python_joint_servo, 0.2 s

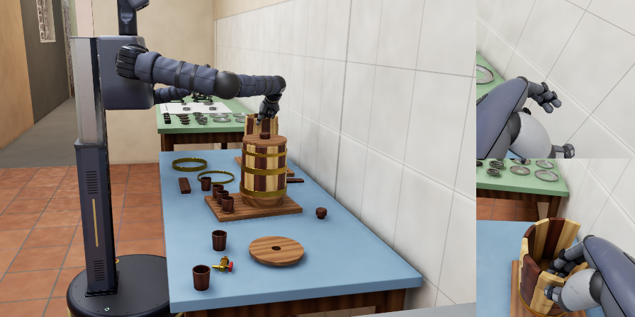R joints 78 25 -84 69 115 -58 -21, 576 -3 218, -35 21 -91, 47 88 2, 6, tips 14 37 125, 24 58 125, 6 58 126, -11 43 56, -22 41 51. L joints 9 51 -25 133 -16 -65 136, 548 262 305, 84 -43 -34, -50 -86 -14, 54, tips 15 -12 124, 24 -81 125, 6 -81 125, -10 -40 66, -22 -40 59. Torso joints 732. Base. Camera 117 -1744 559, 20 94 -27, 98 -20 2
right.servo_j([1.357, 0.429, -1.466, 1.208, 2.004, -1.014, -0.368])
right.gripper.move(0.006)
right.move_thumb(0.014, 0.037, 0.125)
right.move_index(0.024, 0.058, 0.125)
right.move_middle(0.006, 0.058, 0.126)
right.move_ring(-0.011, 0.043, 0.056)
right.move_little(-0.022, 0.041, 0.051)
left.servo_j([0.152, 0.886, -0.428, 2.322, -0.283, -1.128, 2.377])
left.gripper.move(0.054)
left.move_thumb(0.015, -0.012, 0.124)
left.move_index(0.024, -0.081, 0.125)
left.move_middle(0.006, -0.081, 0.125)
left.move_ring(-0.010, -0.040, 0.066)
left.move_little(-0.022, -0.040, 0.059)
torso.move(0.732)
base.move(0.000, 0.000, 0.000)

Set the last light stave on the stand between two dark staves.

right.servo_j([1.356, 0.428, -1.465, 1.206, 2.005, -1.015, -0.369])
right.gripper.move(0.009)
right.move_thumb(0.014, 0.035, 0.125)
right.move_index(0.024, 0.060, 0.125)
right.move_middle(0.006, 0.060, 0.126)
right.move_ring(-0.010, 0.043, 0.056)
right.move_little(-0.021, 0.042, 0.052)
left.servo_j([0.152, 0.886, -0.428, 2.321, -0.283, -1.127, 2.377])
left.move_index(0.023, -0.081, 0.125)
